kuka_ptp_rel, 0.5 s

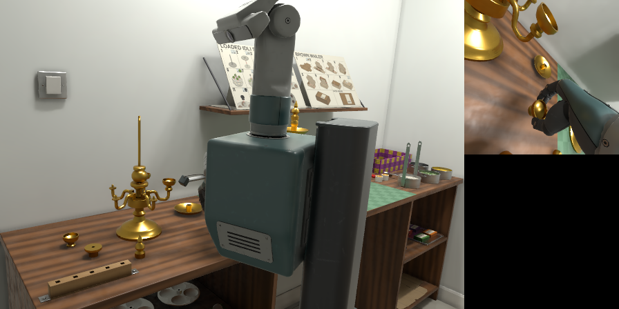R joints 5 70 -13 127 30 -97 65, 417 -391 77, -14 -20 -97, 81 -59 0, 37, tips 15 21 124, 24 72 125, 6 74 125, -10 42 56, -22 42 52. Torso joints 678. Base. Camera -235 632 534, 48 -85 -21, -86 -50 5

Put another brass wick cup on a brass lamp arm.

PTP_REL {A1 20.26, A2 -8.18, A3 -8.51, A4 0.72, A5 0.81, A6 -16.24, A7 -2.87}
GRIP(22.2)
SET_torso({t1 1.4})
